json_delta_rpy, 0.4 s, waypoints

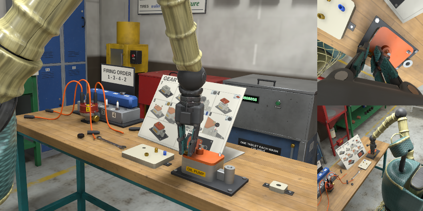R 622 -333 93, 0 0 -100, 45 -90 0, 16. Camera -68 -945 447, 66 72 -23, 74 -67 3

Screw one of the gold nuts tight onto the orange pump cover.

{"arm": {"position": {"x": -0.2, "y": 0.3, "z": 16.6}, "rotation": {"roll": 0.0, "pitch": 0.0, "yaw": 27.7}}}
